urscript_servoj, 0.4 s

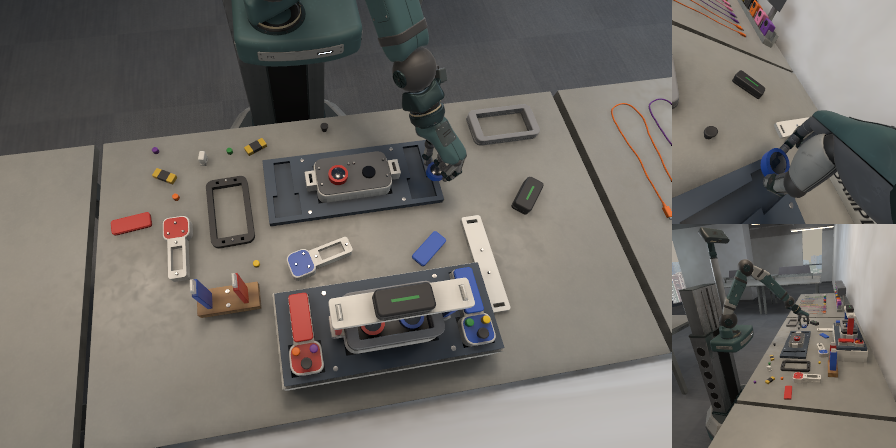R joints -32 22 117 3 -1, 511 299 73, 3 0 -100, 84 55 2, 23, tips 15 19 124, 15 70 125, 7 44 63. Torso joints 487. Base. Camera 918 -6 826, -38 8 -92, 15 99 3
servoj([-0.5591, 0.3837, 2.0395, 0.0493, -0.0239])
rq_move(194)
set_thumb([0.015, 0.019, 0.124])
set_index([0.015, 0.070, 0.125])
set_middle([0.007, 0.044, 0.063])
set_torso([0.487])
set_base([0.000, 0.000, 0.0000])

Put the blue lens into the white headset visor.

servoj([-0.3870, 0.1858, 2.2542, 0.0369, -0.0318])
rq_move(234)
set_thumb([0.016, 0.030, 0.122])
set_index([0.016, 0.060, 0.123])
